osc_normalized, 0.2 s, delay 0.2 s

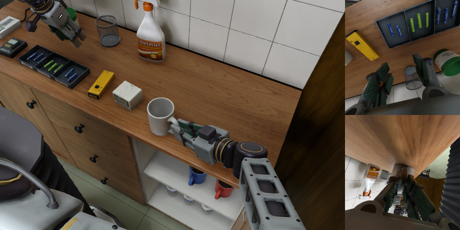R 476 -283 863, 24 89 -38, -97 26 0, 14. L 587 195 948, 35 -2 -94, 5 100 0, 61. Camera 68 -484 1528, 53 30 -79, 48 -88 -1

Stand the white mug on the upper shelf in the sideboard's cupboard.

[-0.003, -0.003, 0.046, 0.000, 0.000, 0.000, 1.00, 0.000, 0.000, 0.000, 0.000, 0.000, 0.000, -0.09]
